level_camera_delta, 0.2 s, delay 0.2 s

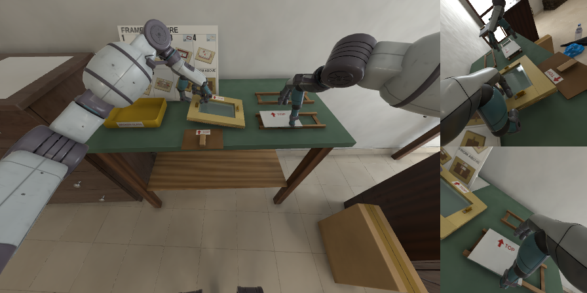R 266 357 481, 0 100 1, -3 -1 100, 109, tips 21 -6 154, 30 123 155, 5 123 154. L -105 370 555, -5 100 0, -100 -5 -2, 18, tips 23 -31 134, 26 -84 135, 9 -55 79. Base. Camera 415, 0 77 64, 100 0 0

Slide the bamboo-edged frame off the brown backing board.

R499517500500500500499t500500500i500499500m500500500 L499509500500500495485t502488496i502512495m500499499 B500500500
